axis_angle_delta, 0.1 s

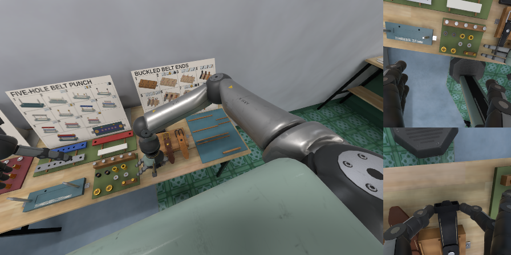R 406 57 43, 1 10 -99, 7 99 10, 40, tips 0 -30 145, 23 93 137, 0 28 147, -23 95 136. L 400 339 346, 0 0 -100, 0 -100 0, 126, tips 0 76 145, 23 -74 147, 0 -74 147, -23 -74 147. Base. Head -22 54. Camera 123 -25 704, 54 -22 -81, -37 -93 0

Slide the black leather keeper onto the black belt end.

right position: 1.7 -0.1 0.0; rotation: 0.62 -0.76 -0.20 0.1; gripper: 2.5; thumb: 0.0 0.3 0.0; index: 0.0 0.5 -0.5; middle: 0.0 -0.5 -0.1; ring: 0.0 0.2 -0.1
left position: 0.0 0.0 0.0; rotation: 0.98 0.17 -0.09 0.1
base: 0.0 0.0 0.0
head: 0.1 0.1
